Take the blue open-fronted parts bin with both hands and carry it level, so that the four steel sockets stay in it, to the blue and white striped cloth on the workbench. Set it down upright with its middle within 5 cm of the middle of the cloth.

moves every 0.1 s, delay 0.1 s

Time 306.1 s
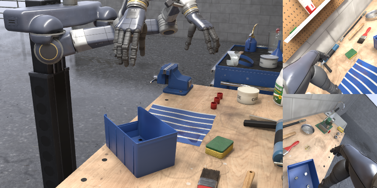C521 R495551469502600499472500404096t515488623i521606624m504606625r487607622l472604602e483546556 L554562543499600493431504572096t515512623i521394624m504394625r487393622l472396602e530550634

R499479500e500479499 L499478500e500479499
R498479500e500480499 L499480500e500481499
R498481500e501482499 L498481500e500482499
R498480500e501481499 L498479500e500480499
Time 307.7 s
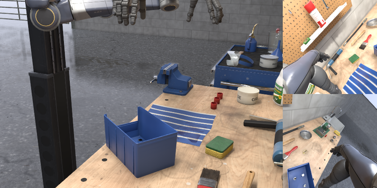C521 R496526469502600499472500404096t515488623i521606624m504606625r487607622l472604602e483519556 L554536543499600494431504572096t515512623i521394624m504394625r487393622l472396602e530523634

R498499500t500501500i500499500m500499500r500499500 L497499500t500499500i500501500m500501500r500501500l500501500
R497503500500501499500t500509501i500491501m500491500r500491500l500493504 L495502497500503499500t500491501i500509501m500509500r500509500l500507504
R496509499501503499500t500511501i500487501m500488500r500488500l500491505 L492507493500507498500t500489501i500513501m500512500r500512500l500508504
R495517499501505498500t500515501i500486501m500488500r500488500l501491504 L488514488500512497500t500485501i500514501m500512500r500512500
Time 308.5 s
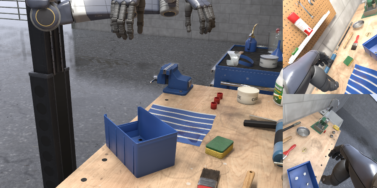C521 R493538468507600502460505409057t515511624i521582626m504584625r488584622l472587610e484526557 L547546534506600494456508589057t515489624i521418626m504416625r488416622l473412609e531532631

R493525499502507498500t500509500i500496500m500498500r500495500l500494499 L482521482501518495500t500491500i500504500m500502500r500506500l500507500e499514492
R493525499502507498500t500499500i500497500m500498500r500498500l500501499e501516498 L482521482501518495500t500501500i500503500m500502500l500501500e499512491
R493525499502508497500t500504499i500495499m500497499r500498500l500499500 L482521482500518495500t500497500i500504500m500502500r500502500l500501500e499512490
R493525498502508497500t501517496i500488498m500492498 L483522482500517495500t501484497i500511498m500508499
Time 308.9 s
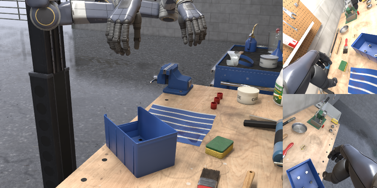C521 R491550468511599504450509414045t515517624i521576625m504578625r488578622l473581609e484532557 L539556526511599493483509598045t515483625i521424626m504422625r488422622l472420609e530538627

R494524498501507498500t500503500i500498500m500499500 L483520482500517495500t500497500i500502500m500501500
R493525499502507498500t500496501i500503501m500500501 L483521483500518496500t500503500i500497500m500501500
R493525500502507497500i500506501 L483521483501518496500
R493525499502508497500 L483521482501517495500
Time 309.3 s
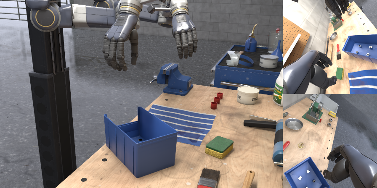C521 R489559467515599505442513419038t515521624i521574625m504576625r488576622l473578609e484536557 L534564519515598490507509599039t515479624i521426625m504424625r488424622l472422609e529542623

R494525499502508498500 L483521482500517495500
R494524498502507498500 L483521483500518495500
R494525499502507498500 L483522483500518495500e494509483
R493525500502508497500 L483521483500518495500e494506483
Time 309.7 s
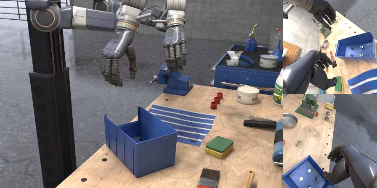C521 R487570466519598507434517427042t515519624i521575625m504576625r488576622l473578609e484541557 L527574511519597486533507594042t515481624i521425625m504425625r488424622l472422609e527547616

R493525500501508497500 L483521483500518495500
R494525499501507498500 L483522483501517495500
R494525499502507498500 L484522483501517495500
R494525499502507498500e499512493 L484521484500518495500
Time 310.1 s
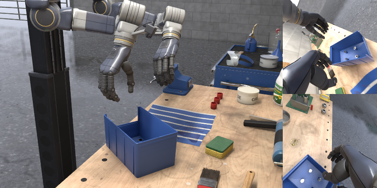C521 R484583466523597507426522437042t515519624i521575625m504576625r488576622l473578609e483547556 L519585502522596481560502580042t515482624i521425625m504425625r488424622l472422609e523551606

R494524499502508497500e499512494 L484521484500518495500
R494524500502508497500 L484521484500517495500
R494522500502507498500 L485520485500516496500
R494519500501505498500 L487517488500514496500
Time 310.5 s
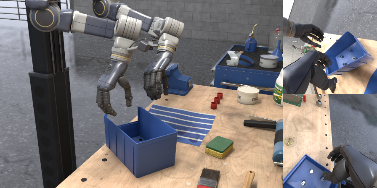C521 R482594465528596507420527446042t515519624i521575625m504576625r488576622l473578609e482551554 L513594494523594475578497562042t515482624i521425625m504425625r488424622l472422609e518554597

R496515500501504498500 L490513491500511497500
R497510501501503499500 L493508495500507498500
R498505501500502500500 L495505498500504499500
L498502500500502499500
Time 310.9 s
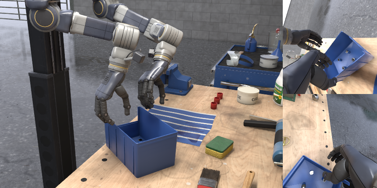C521 R481599465530595506418529450042t515519624i521575625m504576625r488576622l473578609e482553554 L509599491523593473585494552042t515482624i521425625m504425625r488424622l472422609e514555592

hold
hold
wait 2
R499499502 L499498502
hold
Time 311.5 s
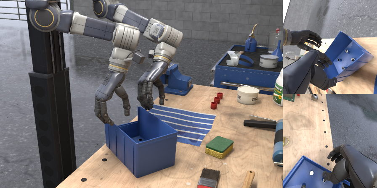C521 R481599465530595506418529450042t515519624i521575625m504576625r488576622l473578609e482553554 L509599491524593473586493551042t515482624i521425625m504425625r488424622l472422609e514554591

hold
hold
R499505502t500505500i500496500m500496500r500495500l500495500 L499505501t500496500i500504500m500504500r500504500l500505500
R500512502t500506500i500495500m500495500 L499512501i500505500m500505500r500505500
R501519502i500495500m500495500r500495500l500495500 L500520501t500496500m500505500r500505500l500505500
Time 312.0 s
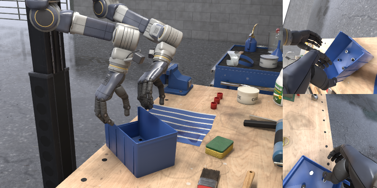C521 R481601465530595506418529450038t515521624i521573625m504574625r488573622l473576609e482554554 L509601491524593473586493551038t515480624i521427625m504427625r488426622l472424609e514556592

R502524502t500505500i500495500m500495500r500495500l500495500 L502524500t500496500i500505500m500505500r500505500l500505500e495507497
R502527503t500504500i500495500m500495500r500495500l500495500 L502526500i500505500m500505500r500505500l500505500e494508496
R501526502t500504500i500495500m500495500r500495500l500495500 L501527500t500497500i500505500m500505500r500505500l500505500e493509496
R501524502t500504500i500495500m500495500r500495500l500495500 L500524500500501500500t500496500i500505500m500505500r500505500l500505500
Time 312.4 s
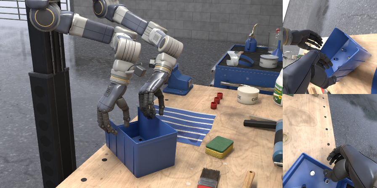C521 R482610466530595506418529450027t515526624i521568625m504568625r488568622l472570609e480558555 L510610491523593473585493551029t515476624i521432625m504432625r488432622l472430609e512558591

R502520502t500504500i500495500m500495500r500495500l500495500 L500520500i500505500m500505500r500505500l500505500
R500514501t500504500i500495500m500495500r500494500l500495500 L500514500t500496500i500505500m500505500r500505500l500505500
R500508501t500504500i500495500m500495500r500494500l500495500 L500508500t500496500i500505500m500505500r500505500l500505500
Rt500505500i500494500m500495500r500494500l500495500 L500503501t500496500i500505500m500505500r500505500l500505500
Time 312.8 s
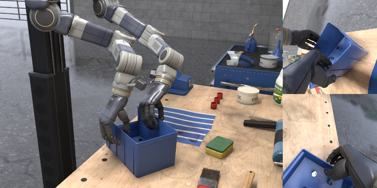C521 R483620466530595506418529450015t515531624i521561626m504561626r488561622l472563609e478562555 L511620490523593473586493551018t515472624i521439625m504439625r488439622l472437609e509562589

Rt500505500i500494500m500494500r500494500l500495500 Lt499496500i500505500m500505500r500505500l500505500
R499499501t499505500i500494500m500494500r500494500l500495500 Lt499496500i500505500m500505500r500505500l500505500
Rt499505500i500494500m500494500r500495500l500495500 Lt500496500i500505500m500505500r500505500l500505500
Rt500502500i500496500m500497500r500496500l500494500 Lt500495500i500506500m500505500r500505500l500505500
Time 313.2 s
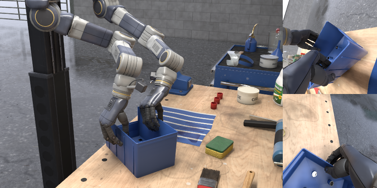C521 R483620466530595506418529450004t515536625i521555626m504555626r488554622l472558609e478562555 L511620490523593473586493551008t515467624i521444626m504445625r488444622l472442609e509562589

Rt501511496i499494497m500498498r500496499l500494500 Lt500495500
Rt503526488i499487493m500494496r501496498 Lt500497499i500503499m500501499r500506500l501505500
Rt505538478i498481489m501491494r501494497 Lt502484494i499508496m500503498l501505500
R499498501t505537479m501491495 L499498501t504471486i499515492m501507495
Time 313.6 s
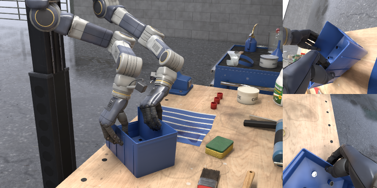C521 R483620466529595506418529450000t515539624i521552625m504553625r487552622l472551609e478562555 L511620490523593473586493551001t515464625i521449626m504449625r487450622l472448609e509562589

R499491501500501499500t505537479i497480490m501490495l501499500 L499492502t505463479i498519489m501510494r501507497
R500483502i497480490 L499484502t505465481r502508496
R501476504r501493497 L500477505t503464480i493519490r502508496
R502474507l500499500 L501475507
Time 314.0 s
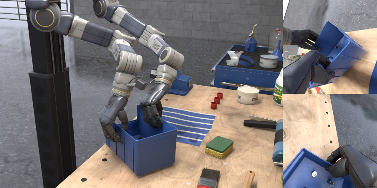C521 R483616466530595506418529451000t515539624i522552625m505553625r487552622l472550609e479560556 L511616490523593473586493550000t516462623i522450625m505450624r487451623l473451609e511560590

R502478508l501498499 L502479508t504465481
R503487507 L502488507i497520490
R501494504 L501495504
L500498502
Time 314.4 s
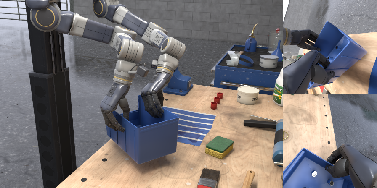C521 R484609469530595506418528450000t515539624i521552625m505553625r487552622l472549609e480557558 L512609493523593473586493550000t516462623i521450625m505450624r487451623l473451609e513559592

R499498501r502492496l500499500 Lm500509496r502509495
hold
R499498503 L499499503
R502497508501502499500 L502498508
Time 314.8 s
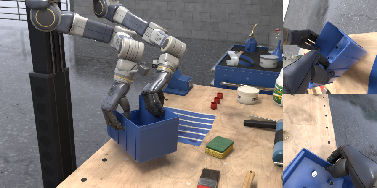C521 R484609469530595506418529450000t515539624i521552625m505553625r488552622l472549609e480557558 L512609493523593473586493550000t516462624i521450625m506450624r487451622l473451609e513559593

R506496516501503499500 L508497514500501500500e507499510
R513495529501504500500 L516496525500502500500e512500519
R518494540501505500500 L522495536500504500500e514503527
R521494547501506499500e487499530 L525496542500505501500e513505531
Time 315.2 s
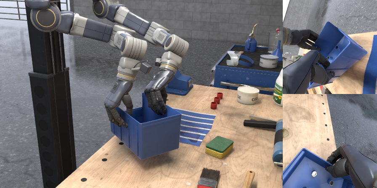C521 R489608477530595505416529454000t515539624i521552625m505553625r488552622l472549609e477556567 L518608500523593472588493548000t516462624i521450625m506450625r487451622l473451609e518559601

R521495549501507500500e486499529 L526496543500505501500e511504530
R522497549501507500500e486495526 L526497543500505500500e510503529
R522497548501507499500e487492524 L526497542500505500500e508502528
R521498547501506499500e488492521 L525499541500505500500e507501526
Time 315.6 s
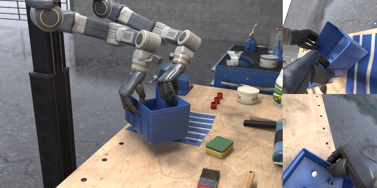C521 R499607498530595502412528461000t515539624i521552625m505553625r488552622l472549609e470555579 L530606518519593470591494540000t516462624i521450625m506450625r487451622l473451609e522561615

R521498548501506499500 L525500541501505500500
R521499548501507499500 L525500541501505500500t504465481i498519490r502510495l501502499
R521501546501506499500 L524502540500505500500
R519505541501506499500 L521506536500504500500
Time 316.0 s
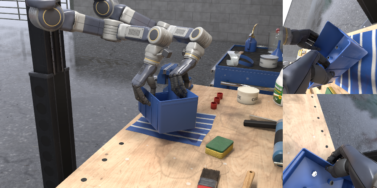C521 R508607516530595500410528468000t515539624i521552625m505553625r488552622l472549609e466553586 L540607534517594469594494533000t516462624i521450625m506450625r487451622l473452609e524562623

R516509535501505499500 L518510530500504500500
R511516524 L512516521e501501506
R505521513 L506521512501500500500i497518491r503510494
R501521505502501499500 L501521504
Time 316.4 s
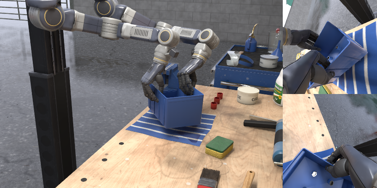C521 R516613532530595498408528473000t515539624i521552625m505553625r488552622l472549609e463553588 L549613548515593468596494527000t516462624i522450625m506450624r487451622l473452609e524563630

R499517500t506536480m500491495l501498499 L499518501
R499511499 L498512500r501509495
R499506500 L498507500
hold
